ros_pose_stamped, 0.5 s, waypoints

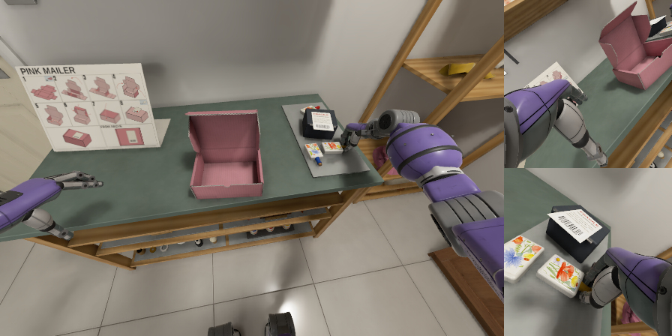R 612 -453 774, 1 3 -100, 100 -8 0, 10, tips 15 33 124, 21 58 126, 4 59 125, -13 53 121. L 401 340 905, 25 -8 -97, -91 32 -26, 96, tips 15 12 123, 21 -105 124, 4 -106 125, -12 -107 122. Base. Head -9 52. Camera 172 -11 1268, 61 -9 -78, -15 -99 0
right_pose: {position: {x: 0.6124, y: -0.4530, z: 0.7736}, orientation: {x: -0.734, y: -0.679, z: -0.014, w: 0.010}}
right_gripper: {position: 0.0105}
right_thumb: {thumb_x: 0.0154, thumb_y: 0.0332, thumb_z: 0.1240}
right_index: {index_x: 0.0207, index_y: 0.0582, index_z: 0.1255}
right_middle: {middle_x: 0.0036, middle_y: 0.0591, middle_z: 0.1253}
right_ring: {ring_x: -0.0126, ring_y: 0.0527, ring_z: 0.1215}
left_pose: {position: {x: 0.4013, y: 0.3402, z: 0.9046}, orientation: {x: -0.575, y: 0.807, z: -0.106, w: 0.077}}
left_gripper: {position: 0.0960}
left_thumb: {thumb_x: 0.0152, thumb_y: 0.0125, thumb_z: 0.1229}
left_index: {index_x: 0.0210, index_y: -0.1054, index_z: 0.1243}
left_middle: {middle_x: 0.0042, middle_y: -0.1063, middle_z: 0.1251}
left_ring: {ring_x: -0.0121, ring_y: -0.1069, ring_z: 0.1217}
base: {forward: 0.0000, left: 0.0000, turn_left: 0.000}
head: {pan: -0.149, tilt: 0.902}

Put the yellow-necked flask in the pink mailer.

right_pose: {position: {x: 0.5953, y: -0.4518, z: 0.7735}, orientation: {x: -0.734, y: -0.679, z: -0.013, w: 0.010}}
right_gripper: {position: 0.0000}
right_thumb: {thumb_x: 0.0164, thumb_y: 0.0475, thumb_z: 0.1199}
right_index: {index_x: 0.0206, index_y: 0.0493, index_z: 0.1225}
right_middle: {middle_x: 0.0046, middle_y: 0.0540, middle_z: 0.1235}
right_ring: {ring_x: -0.0126, ring_y: 0.0522, ring_z: 0.1214}
left_pose: {position: {x: 0.4013, y: 0.3400, z: 0.9047}, orientation: {x: -0.576, y: 0.807, z: -0.107, w: 0.076}}
left_thumb: {thumb_x: 0.0150, thumb_y: 0.0125, thumb_z: 0.1229}
left_index: {index_x: 0.0210, index_y: -0.1050, index_z: 0.1242}
left_middle: {middle_x: 0.0042, middle_y: -0.1061, middle_z: 0.1251}
left_ring: {ring_x: -0.0130, ring_y: -0.1072, ring_z: 0.1213}
